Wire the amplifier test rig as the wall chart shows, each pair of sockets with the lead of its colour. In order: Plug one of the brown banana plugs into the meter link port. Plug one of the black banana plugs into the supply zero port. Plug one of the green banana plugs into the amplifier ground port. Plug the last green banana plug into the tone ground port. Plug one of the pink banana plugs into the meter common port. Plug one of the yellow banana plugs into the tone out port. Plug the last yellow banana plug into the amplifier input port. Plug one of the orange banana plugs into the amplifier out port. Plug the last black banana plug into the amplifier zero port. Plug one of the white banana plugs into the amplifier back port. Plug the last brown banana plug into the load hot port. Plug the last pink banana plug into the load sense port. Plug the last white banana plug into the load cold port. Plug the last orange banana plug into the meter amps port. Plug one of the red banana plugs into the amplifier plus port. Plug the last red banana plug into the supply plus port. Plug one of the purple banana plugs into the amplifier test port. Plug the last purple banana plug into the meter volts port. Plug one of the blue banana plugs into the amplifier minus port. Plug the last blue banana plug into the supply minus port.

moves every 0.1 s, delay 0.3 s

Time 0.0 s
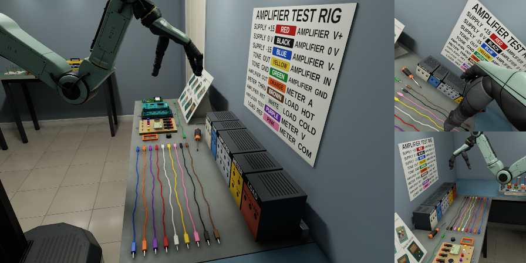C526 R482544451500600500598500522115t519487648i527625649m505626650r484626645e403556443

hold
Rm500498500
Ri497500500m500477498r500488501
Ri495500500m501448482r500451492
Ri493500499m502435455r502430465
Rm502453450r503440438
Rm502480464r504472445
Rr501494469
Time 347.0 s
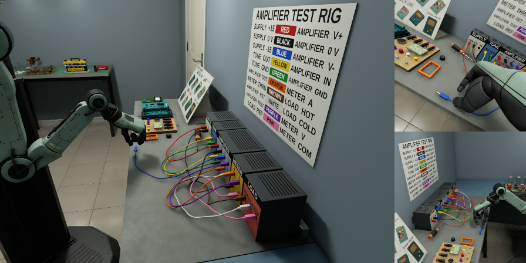C526 R432630485493598519597503522007t519537649i521575650m508552589r487548579e345621425

R496517512500506500500
R498516507
R499514503
R499509500
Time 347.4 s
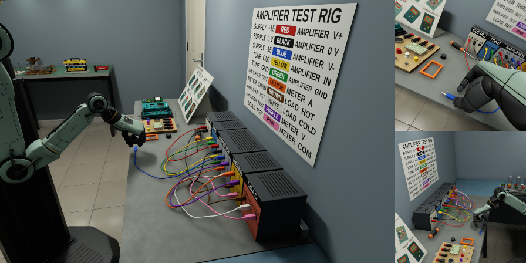C526 R430635490494598520599503514007t519537649i521575650m508552589r487548579e344621423

hold
hold
Rt500502500i500499500
Rt500505500i500496500
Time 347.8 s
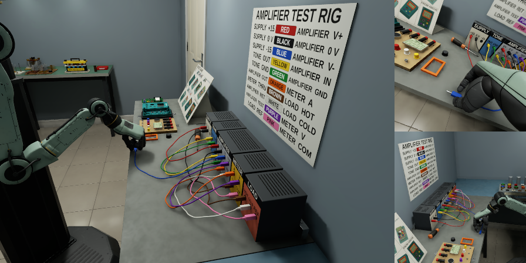C526 R429641492495598520599503511007t519537649i521575650m508552589r487548579e343620421

Rt500505500
Rt500505500i501495500
Rt500505500i501494500
R499502500t500505500i501493500
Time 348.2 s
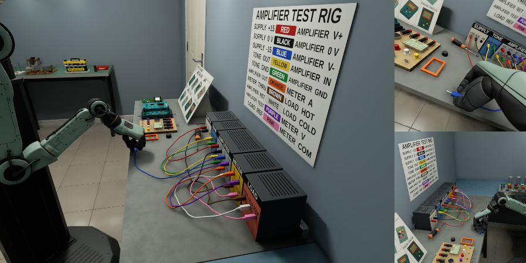C526 R429641492495598521599502511005t519539649i521574650m508552589r487548579e343620421

Rt500501499i501496499
Rt500507497i501490496m500500499r500500499
Rt501514495i502484494m500500496r500500497
Rt502520493i503480492r500500496
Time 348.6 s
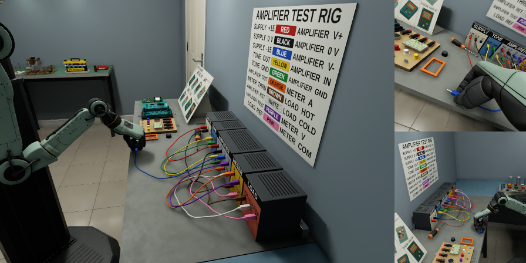C526 R430641491496598521599502511000t520544649i521572652m508552589r487548579e343620421

Rm500500496
Rm500500496r500500497
Rm500500496r500500497
Rm500500496r500500497
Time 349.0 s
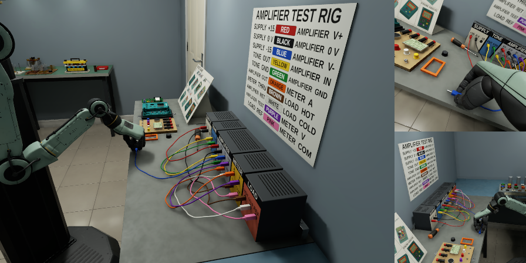C526 R429641492495598521599502511000t519545648i521570650m508552586r487549576e343620421

Rm500500496r500501497
R500499500500501501500m500500496r500501497
R505486500501505501500
R512470500503509500500t503516495i503484495m500501497r499501497
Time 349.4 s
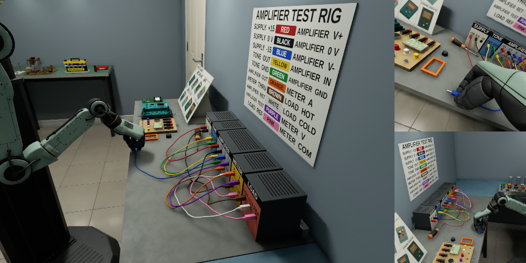C526 R429641492495598521599502511000t519545648i521570650m508552581r487549572e343620421

R523462500505513500500t502514495i502486495
R532462500506516501500t502512496i502488496m500501498
R537467501506518500500t502510497i502489497r500502499
R538473501505518500500t502509497i502490497
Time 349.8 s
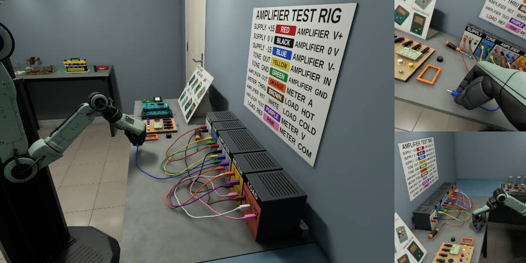C526 R433632492497597524600503501000t519545648i522570650m509553577r486550569e346621424

R537478501504518500500t502511496i502488496
R537482501504518499500t502513496i502486495
R536487502503519499500t502515495i502484494
R534490502502519500500t503517494i503483494
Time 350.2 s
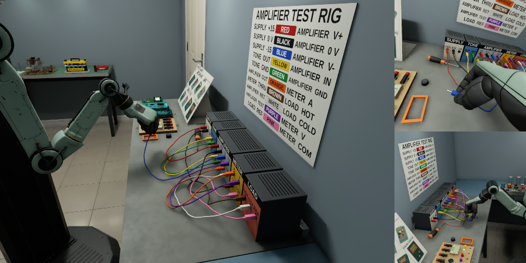C526 R447620492503595532598504478000t519545648i522570651m509554576r486552567e362620436

R533493502501519500500t503519493i503481493
R533497502500519500500
R531499502500519501500
R529501502500519501500
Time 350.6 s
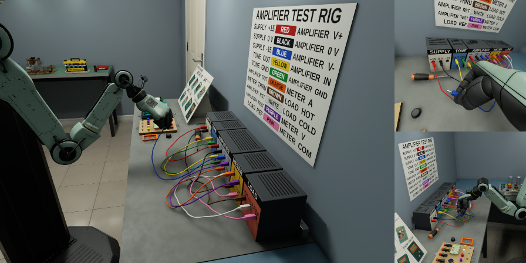C526 R466613493514593535586506449000t520545648i522570650m509554576r486552567e376617446

R529503502500519502500
R527506503500518502500
R526507502500518502500
R525508502500519502500
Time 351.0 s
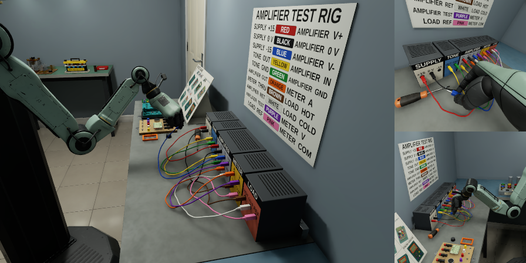C526 R480613494521593530567508426000t520545648i522570650m509554576r486552567e387611455

R523510502500519503500
R522512502500518503500
R520512502501518502500
R517512502501518501500
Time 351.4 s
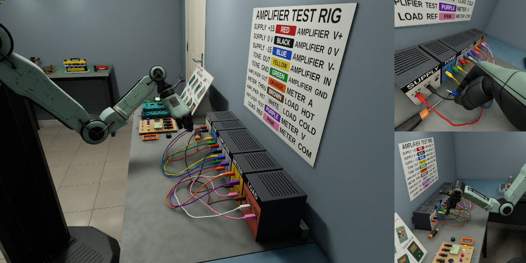C526 R491617495525594523543511410000t520545648i522570650m509554576r486552567e398604462

R513510502501514501500
R508507502501510500500
R503503501
R500500500500501500500
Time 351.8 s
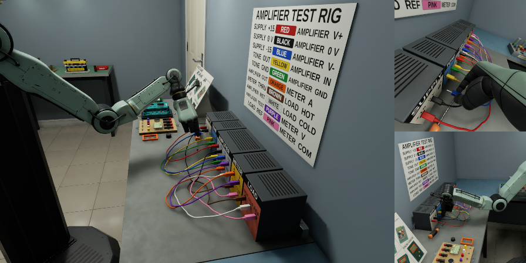C526 R499622495527595517519512403000t520545648i522570650m509554576r486552567e408595468

R500499500t503513496i502487496
Rt503508498i501492498
hold
Ri501491497
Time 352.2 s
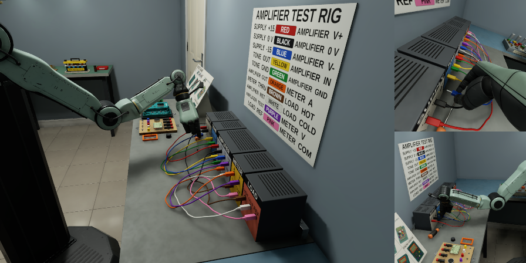C526 R501624496529595515510513401000t520545648i522570650m509554576r486552567e410592470

hold
hold
R504500501500498500500
R509500502500497500500
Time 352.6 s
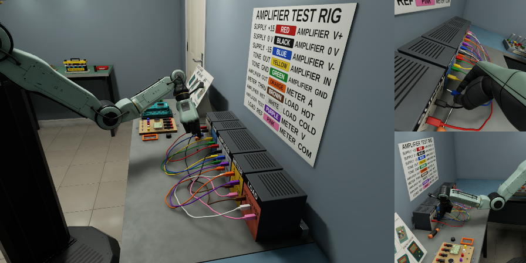C526 R502624496528595515510513401000t521544649i522570651m509554576r486552567e410592470

R510500502500498500500
R508500501
R507500501
R506499501500500500500
